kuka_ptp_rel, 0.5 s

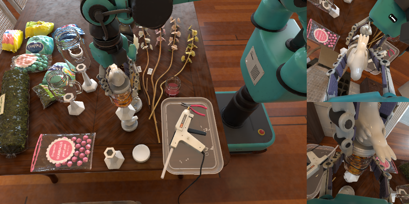R joints -18 62 117 60 69 101, 728 264 239, 9 88 -47, 100 -10 0, 77. L joints 7 50 91 0 90 126, 727 270 307, 0 0 -100, -73 -69 0, 70. Torso joints 160. Camera 633 635 789, -2 -51 -86, -100 3 1

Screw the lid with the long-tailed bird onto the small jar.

R: PTP_REL {A1 -0.06, A2 -0.03, A3 0.02, A4 -0.01, A5 -0.04, A6 0.02}
R: GRIP(67.1)
L: PTP_REL {A1 0.04, A2 0.07, A3 0.38, A4 0.01, A5 0.00, A6 -0.02}
L: GRIP(59.9)
